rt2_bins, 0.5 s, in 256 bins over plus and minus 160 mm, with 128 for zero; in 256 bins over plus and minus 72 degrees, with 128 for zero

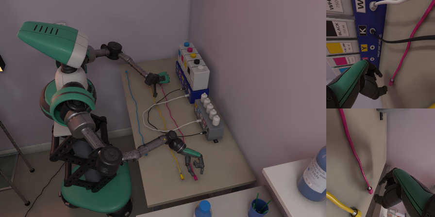R 554 -489 39, 0 -77 -64, 100 -1 0, 16, tips 15 25 124, 15 69 126, 6 43 74, -10 40 66, -22 39 60. L 559 249 40, 1 74 -67, -100 2 0, 16, tips 15 -25 125, 15 -69 126, 6 -44 74, -10 -40 66, -21 -39 60. Base. Camera 237 -1101 1138, 17 69 -70, 97 -24 -1

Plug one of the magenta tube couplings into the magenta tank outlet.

0 123 130 108 128 129 128 212 128 128 128 128 128 128 128 128 128 128 128 128 128 128 128 123 126 108 128 128 128 212 128 128 128 128 128 128 128 128 128 128 128 128 128 128 128 128 128 128
